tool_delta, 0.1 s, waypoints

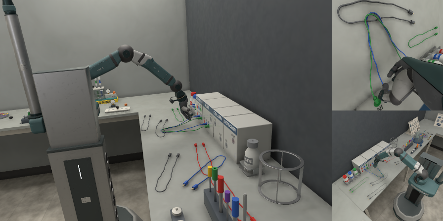R 126 501 1376, 56 69 -46, -13 63 77, 11, tips 17 28 106, 17 66 108, 7 43 74. Base. Camera 588, -2 30 95, 100 8 0

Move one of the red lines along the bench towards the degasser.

R500499501500500500501t500500501i500500500m500500499 B452500499
